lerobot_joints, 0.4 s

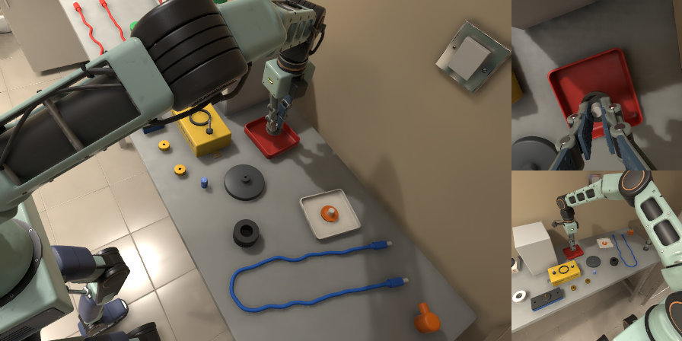R joints 15 59 43 68 -40 67 -59, 652 80 69, 0 0 -100, 100 -5 0, 12. Torso joints 375. Base. Camera 219 -313 675, 41 40 -82, 82 -56 14
{"j1.pos": 14.7, "j2.pos": 59.5, "j3.pos": 43.0, "j4.pos": 67.7, "j5.pos": -40.0, "j6.pos": 67.0, "j7.pos": -58.6, "grip.pos": 9, "t1.pos": 375.0, "forward.pos": 0.0, "left.pos": 0.0, "turn_left.pos": 0.0}

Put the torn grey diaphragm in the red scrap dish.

{"j1.pos": 14.2, "j2.pos": 61.8, "j3.pos": 41.5, "j4.pos": 68.5, "j5.pos": -41.0, "j6.pos": 63.7, "j7.pos": -58.0, "grip.pos": 2, "t1.pos": 375.1, "forward.pos": 0.0, "left.pos": -0.2, "turn_left.pos": 0.0}
